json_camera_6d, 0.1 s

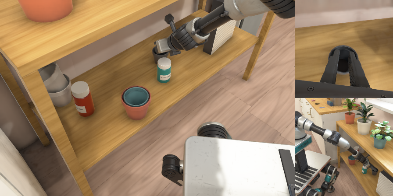R 57 -212 1089, -27 -4 96, 93 -29 25, 22. Camera 755, 0 -66 -75
{"arm": {"position": [0.057, -0.212, 1.089], "rotation": [-0.267, -0.957, -0.116, 0.925, -0.288, 0.247], "gripper": 0.022}}

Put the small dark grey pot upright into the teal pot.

{"arm": {"position": [0.057, -0.212, 1.089], "rotation": [-0.267, -0.957, -0.117, 0.925, -0.288, 0.247], "gripper": 0.036}}
